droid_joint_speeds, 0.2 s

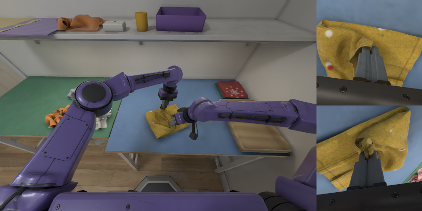R joints 118 55 59 132 -78 -52 71, 420 -79 62, 24 44 -87, -37 87 33, 5. L joints 105 -6 66 56 -29 -108 -71, 538 -38 63, -9 15 -98, 31 -93 -17, 3. Torso joints 604. Base. Head 0 50. Camera 127 0 556, 64 0 -77, 0 -100 0

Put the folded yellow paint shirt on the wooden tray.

[-0.02, 0.09, -0.03, 0.00, 0.00, 0.00, -0.11, 1.00, -0.07, -0.14, -0.01, -0.24, 0.02, -0.05, -0.05, 1.00, 0.000, 0.000, 0.000, 0.00, 0.00, 0.00]
